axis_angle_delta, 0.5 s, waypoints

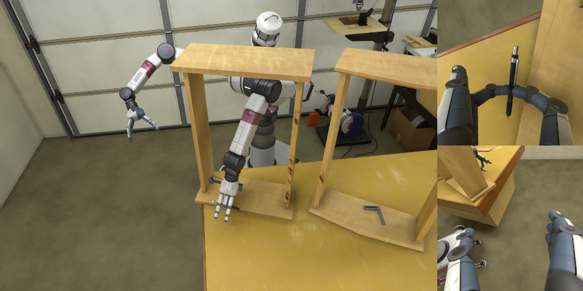R 635 -343 182, 30 78 -55, 92 -40 -6, 126, tips 0 -75 145, 23 74 147, 0 74 147, -23 74 147. L 669 249 57, 31 0 -95, -86 -42 -28, 2, tips 0 12 128, 23 -84 143, 0 -7 130, -23 -83 142. Camera 1290 853 1137, -54 -54 -64, -66 75 -7

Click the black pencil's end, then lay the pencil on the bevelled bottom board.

right position: -0.1 0.0 4.4
left position: -0.1 0.0 4.4; rotation: -0.10 -0.98 0.16 0.2; gripper: 0.0; thumb: 0.0 -1.0 -0.6; index: 0.0 -0.6 -0.3; middle: 0.0 1.6 -1.1; ring: 0.0 0.5 0.3
